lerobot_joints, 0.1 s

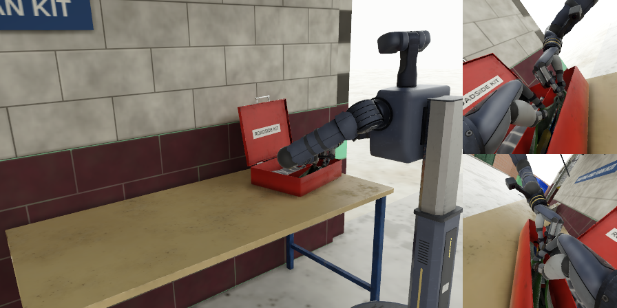R joints 53 35 -62 65 122 -67 -78, 557 -119 107, -11 38 -92, 8 92 38, 0, tips 15 41 125, 22 55 126, 7 45 63, -10 43 56, -22 42 51. L joints 54 30 -86 93 -8 -18 71, 570 -52 114, 37 -43 -83, -56 60 -56, 0, tips 16 -38 125, 17 -54 126, 7 -45 63, -10 -43 56, -22 -42 51. Torso joints 782. Base. Camera -775 1375 697, 80 -54 -25, -56 -82 -4
{"right_j1.pos": 52.9, "right_j2.pos": 35.2, "right_j3.pos": -62.3, "right_j4.pos": 64.9, "right_j5.pos": 122.1, "right_j6.pos": -66.6, "right_j7.pos": -78.0, "right_grip.pos": 0, "right_thumb_x.pos": 14.8, "right_thumb_y.pos": 41.2, "right_thumb_z.pos": 124.7, "right_index_x.pos": 22.1, "right_index_y.pos": 55.3, "right_index_z.pos": 126.3, "right_middle_x.pos": 6.5, "right_middle_y.pos": 44.8, "right_middle_z.pos": 63.0, "right_ring_x.pos": -10.1, "right_ring_y.pos": 42.6, "right_ring_z.pos": 55.7, "right_little_x.pos": -21.9, "right_little_y.pos": 41.9, "right_little_z.pos": 50.9, "left_j1.pos": 53.9, "left_j2.pos": 29.8, "left_j3.pos": -85.7, "left_j4.pos": 93.3, "left_j5.pos": -7.8, "left_j6.pos": -18.4, "left_j7.pos": 71.1, "left_grip.pos": 0, "left_thumb_x.pos": 15.6, "left_thumb_y.pos": -38.5, "left_thumb_z.pos": 124.8, "left_index_x.pos": 16.6, "left_index_y.pos": -53.8, "left_index_z.pos": 126.2, "left_middle_x.pos": 6.5, "left_middle_y.pos": -44.9, "left_middle_z.pos": 62.8, "left_ring_x.pos": -10.0, "left_ring_y.pos": -43.0, "left_ring_z.pos": 55.6, "left_little_x.pos": -21.6, "left_little_y.pos": -41.6, "left_little_z.pos": 51.1, "t1.pos": 782.1, "forward.pos": 0.0, "left.pos": 0.0, "turn_left.pos": 0.0}

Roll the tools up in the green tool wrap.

{"right_j1.pos": 53.0, "right_j2.pos": 35.3, "right_j3.pos": -62.3, "right_j4.pos": 65.0, "right_j5.pos": 122.0, "right_j6.pos": -66.6, "right_j7.pos": -77.9, "right_grip.pos": 1, "right_thumb_x.pos": 16.6, "right_thumb_y.pos": 60.1, "right_thumb_z.pos": 117.3, "right_index_x.pos": 19.6, "right_index_y.pos": 36.3, "right_index_z.pos": 118.5, "right_middle_x.pos": 6.5, "right_middle_y.pos": 44.9, "right_middle_z.pos": 63.0, "right_ring_x.pos": -10.1, "right_ring_y.pos": 42.7, "right_ring_z.pos": 55.4, "right_little_x.pos": -21.5, "right_little_y.pos": 41.7, "right_little_z.pos": 51.2, "left_j1.pos": 54.3, "left_j2.pos": 30.4, "left_j3.pos": -86.0, "left_j4.pos": 94.0, "left_j5.pos": -7.1, "left_j6.pos": -17.6, "left_j7.pos": 71.2, "left_grip.pos": 0, "left_thumb_x.pos": 17.0, "left_thumb_y.pos": -58.2, "left_thumb_z.pos": 117.1, "left_index_x.pos": 20.0, "left_index_y.pos": -32.9, "left_index_z.pos": 117.3, "left_middle_x.pos": 6.5, "left_middle_y.pos": -44.6, "left_middle_z.pos": 62.9, "left_ring_x.pos": -10.0, "left_ring_y.pos": -42.7, "left_ring_z.pos": 55.7, "left_little_x.pos": -21.1, "left_little_y.pos": -41.6, "left_little_z.pos": 51.0, "t1.pos": 782.1, "forward.pos": 0.0, "left.pos": 0.0, "turn_left.pos": 0.0}
